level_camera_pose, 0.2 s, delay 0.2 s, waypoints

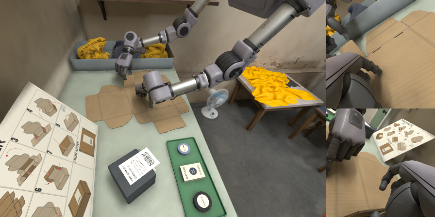R -179 505 748, -6 97 -23, -23 -23 -94, 25, tips 20 20 107, 24 76 110, 5 44 74, -11 40 66, -27 37 60. L -52 553 631, 0 100 1, 46 1 -89, 72, tips 15 13 123, 26 -104 125, 5 -44 74, -11 -40 66, -27 -38 60. Base. Camera 566, 5 70 71, 100 -7 0
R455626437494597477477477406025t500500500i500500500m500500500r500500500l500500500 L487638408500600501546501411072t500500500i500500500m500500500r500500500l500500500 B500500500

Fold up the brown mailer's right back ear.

R460627427494597477477477405026t499499501i500501499l500500501 L488643407499600501546501411057t495476504i499513503l500500501
